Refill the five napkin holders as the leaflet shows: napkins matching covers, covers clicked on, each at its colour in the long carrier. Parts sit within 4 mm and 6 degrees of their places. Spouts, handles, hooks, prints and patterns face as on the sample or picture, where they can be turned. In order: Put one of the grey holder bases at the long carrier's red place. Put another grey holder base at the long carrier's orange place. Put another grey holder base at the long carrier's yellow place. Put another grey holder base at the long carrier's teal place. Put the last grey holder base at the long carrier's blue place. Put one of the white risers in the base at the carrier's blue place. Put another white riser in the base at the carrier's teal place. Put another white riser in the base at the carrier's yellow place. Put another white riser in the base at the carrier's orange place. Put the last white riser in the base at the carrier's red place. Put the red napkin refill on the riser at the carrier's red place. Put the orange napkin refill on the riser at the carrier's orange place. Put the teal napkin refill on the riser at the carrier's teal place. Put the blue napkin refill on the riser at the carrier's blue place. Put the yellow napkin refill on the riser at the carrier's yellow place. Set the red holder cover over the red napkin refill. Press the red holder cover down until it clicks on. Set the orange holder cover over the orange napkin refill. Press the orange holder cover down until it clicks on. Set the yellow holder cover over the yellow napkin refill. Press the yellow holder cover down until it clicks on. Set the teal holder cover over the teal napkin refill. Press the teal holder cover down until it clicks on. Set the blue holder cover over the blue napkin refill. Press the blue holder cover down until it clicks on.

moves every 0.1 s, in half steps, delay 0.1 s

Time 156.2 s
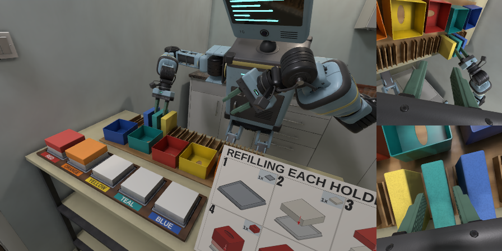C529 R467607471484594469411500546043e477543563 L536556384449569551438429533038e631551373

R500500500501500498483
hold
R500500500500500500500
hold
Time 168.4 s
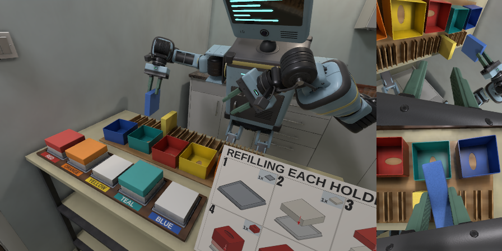C529 R461574457481591463404490526028e470542552 L536556384449569551438429533038e631551373

R540500391493466519500
R540500391493466519500
R540500389493466517500
R540502389495466517500
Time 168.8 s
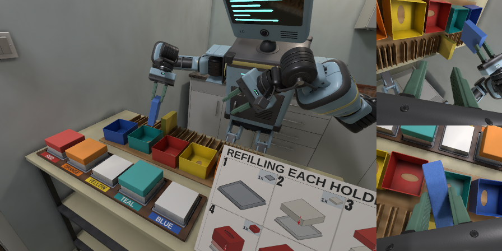C529 R470574433479586453403477501028e461549530 L536556384449569551438429533038e631551373

R540506391494466519500
R541512394493466519500e503518406
R541518394493466519500e507516412
R539520393493466519500
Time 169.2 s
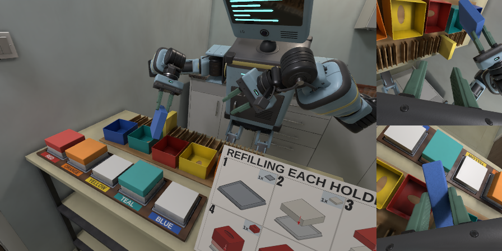C529 R479576409481581445409464478028e460555507 L536556384449569551438429533038e631551373

R541524394493466517500
R541522394493466517500
R541524394493468517500
R541522394493468519500
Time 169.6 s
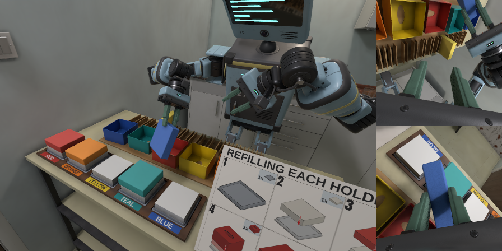C529 R487580386486577437423452458028e464559488 L536556384449569551438429533038e631551373

R540524395493466519500
R538526401493466517500
R533530412493468517500
R522542440493470517500
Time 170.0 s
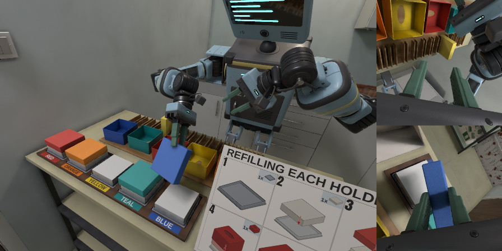C529 R496585363493573432442441444028e472562471 L536556384449569551438429533038e631551373

R511550468493472517500
R503546488496478511500
R501530498497484507500
R499516502
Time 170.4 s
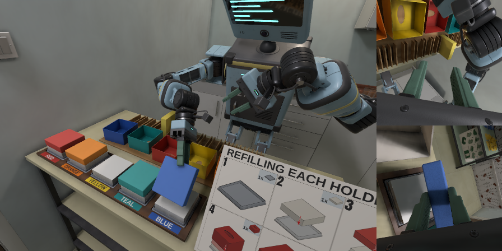C529 R500595354499569428462433436028e476566466 L536556384449569551438429533038e631551373

hold
R498500499
hold
R500500500
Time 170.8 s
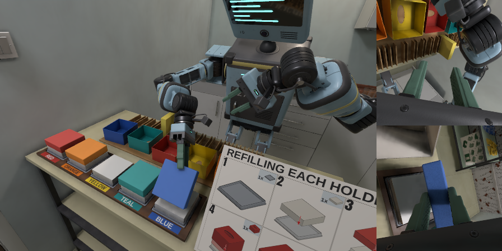C529 R500597354500569428465432435028e476566467 L536556384449569551438429533038e631551373

R500506500
R500514500
R501524498499502502500
R503528499
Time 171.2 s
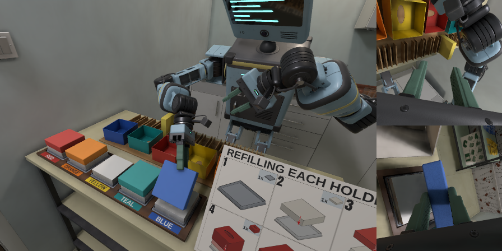C529 R500598354500569428465432435028e476567467 L536556384449569551438429533038e631551373

R503524499499502502500
R500514500e501500498
R500506500
R498502499502500501535
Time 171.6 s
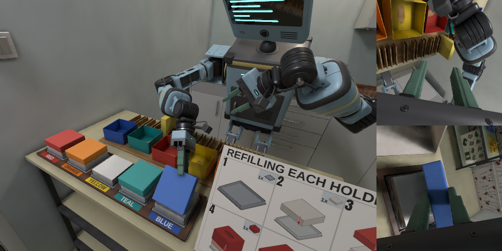C529 R500603354498569427465431436028e476569467 L536556384449569551438429533038e631551373

hold
R500500500500500500500
hold
hold
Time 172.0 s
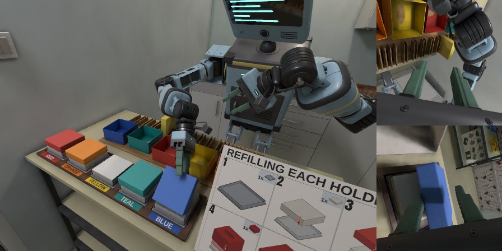C529 R500603354498569428465432436057e477569467 L536556384449569551438429533038e631551373

hold
hold
R504510506
R506524513
R510540519
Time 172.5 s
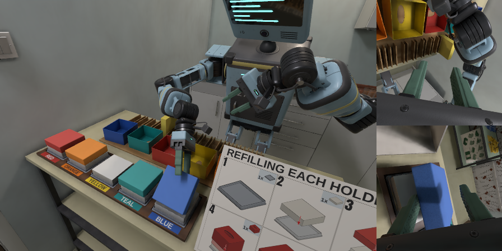C529 R500604354498569428465432436063e476569467 L536556384449569551438429533038e631551373

R511548522
R514546525
R514538525
R511526522
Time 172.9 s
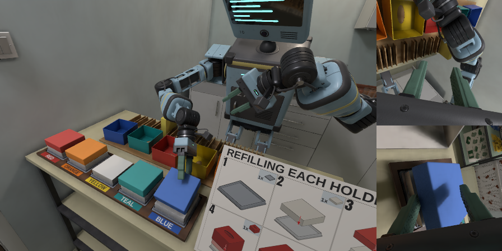C529 R503613359498569428465432436063e476574471 L536556384449569551438429533038e631551373

R507516514
R502506501
R496504490
R490502481
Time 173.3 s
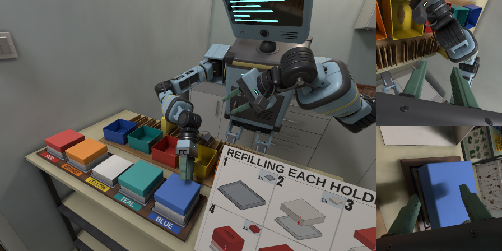C529 R504617362498569428465432436063e476576473 L536556384449569551438429533038e631551373

R489500480
R491500485
R495496491
R502484501
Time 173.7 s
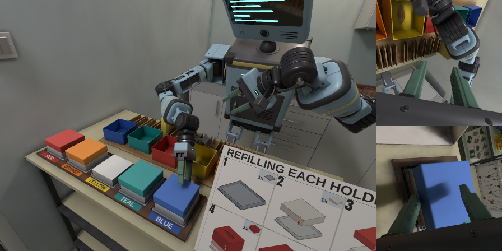C529 R502617358498569428465432436063e477576470 L536556384449569551438429533038e631551373

R508468512
R513448522
R511432526
R508416518
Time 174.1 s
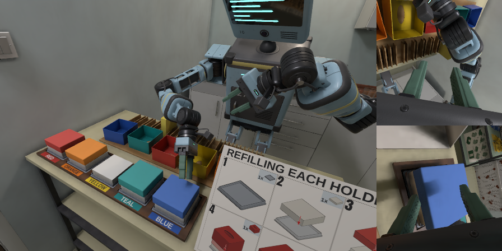C529 R503611360498569428465432436063e475574471 L536556384449569551438429533038e631551373

R504414510499498497500e484454502
R502438505499496497500
R501468503
R500490500
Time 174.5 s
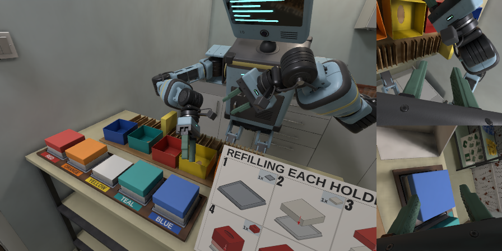C529 R505594363500568427465431436063e472566472 L536556384449569551438429533038e631551373

R499496497
hold
hold
B500499500
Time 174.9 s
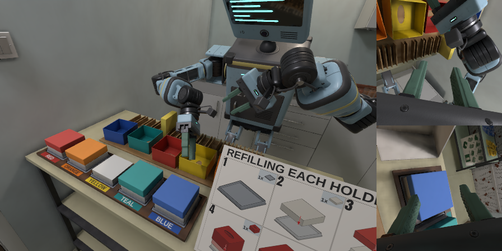C529 R505593363500568427466432436063e472565472 L536556384449569551438429533038e631551373

B500495500
B501487500
B501479501
B502474501
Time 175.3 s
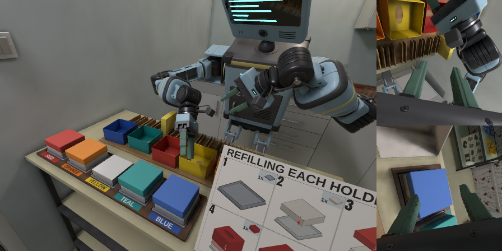C529 R502593364500569427466432436063e470565473 L533556385449569551438429533038e629551374

B502473500
B501476500
B501483500
B500492500
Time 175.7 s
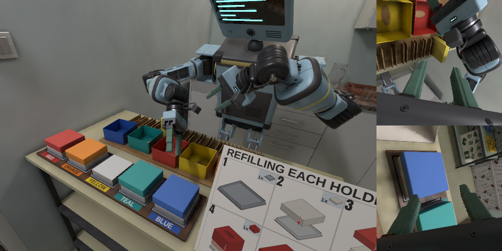C529 R491593369500568427465432436063e460565478 L522556390449569551437429533038e619551378

hold
hold
hold
hold
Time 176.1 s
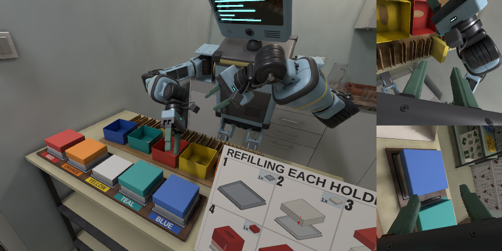C529 R491593369500568427466432436063e458565479 L522556390449569551438429533038e617551379

hold
hold
hold
R499498513501496503500
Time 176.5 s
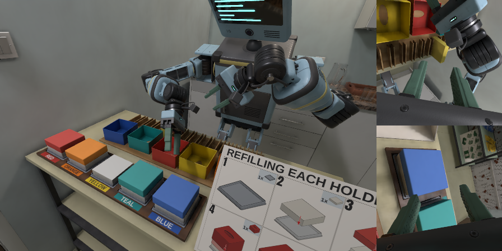C529 R491593369500568427466432436063e458565479 L522556390449569551438429533038e618551379

R497496529505490504500
R496494552510480508500
R495492571514472512480
R492490583516468515500
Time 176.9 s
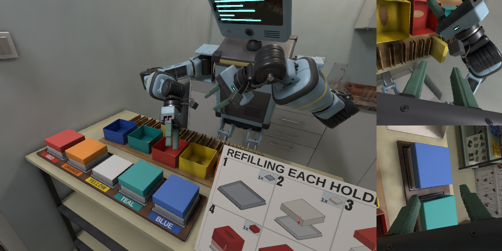C529 R490592377505572431476434429063e455563483 L522556390449569551438429533038e618551379

R493488588516468515500
R494488590518466514500
R494488590518466514500
R492488589516466515500
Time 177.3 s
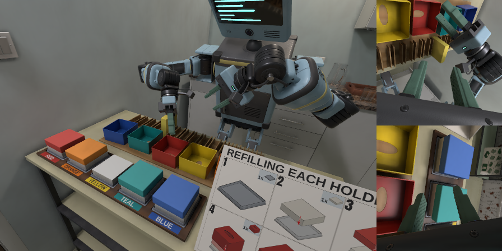C529 R489590396512581442501442419043e450558495 L522556390449569551438429533038e618551379

R490490589516466515500
R489492591517466516500
R491498591518466514500
R491504591518466514500e494480553
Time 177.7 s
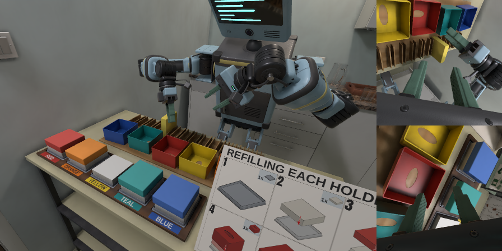C529 R487588416515588455527453416043e447553507 L522556390449569551438429533038e618551379

R489508591517466516500
R488510590517466516500
R488512590517466516500
R488512590517468516500
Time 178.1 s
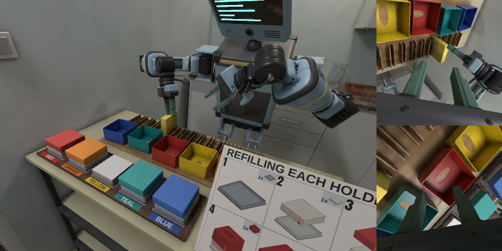C529 R485589435515594470552467421043e446550519 L522556390449569551438429533038e618551379

R489512591518468514500
R488510590518466514500
R486510587517466516500
R488514573517468516500
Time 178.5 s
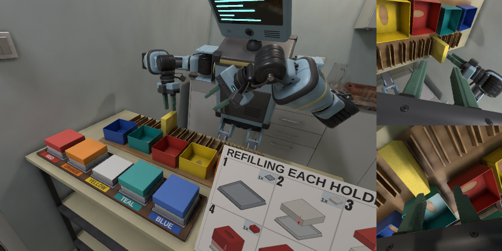C529 R482592454509598486573483434043e446549531 L522556390449569551438429533038e618551379

R492516553516470513500
R494516530515474510500
R497516514511478509500
R499510504506486507500
